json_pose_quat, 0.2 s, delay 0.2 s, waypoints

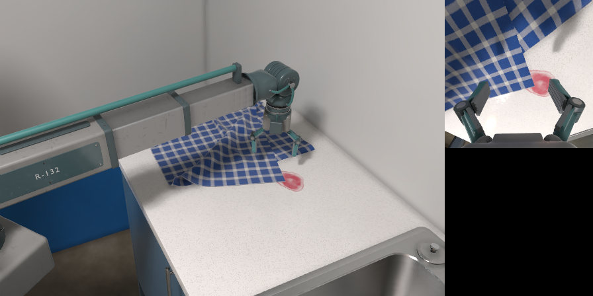R 725 -377 971, 0 0 -100, 33 -94 0, 96. Base. Camera -268 -745 1726, 72 38 -58, 47 -88 1
{"arm": {"position": [0.725, -0.377, 0.971], "rotation": [0.001, -0.986, -0.167, -0.002], "gripper": 0.096}, "base": [0.000, 0.000, 0.000]}

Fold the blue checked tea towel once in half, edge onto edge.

{"arm": {"position": [0.711, -0.398, 0.975], "rotation": [0.000, -0.955, -0.297, 0.000]}}
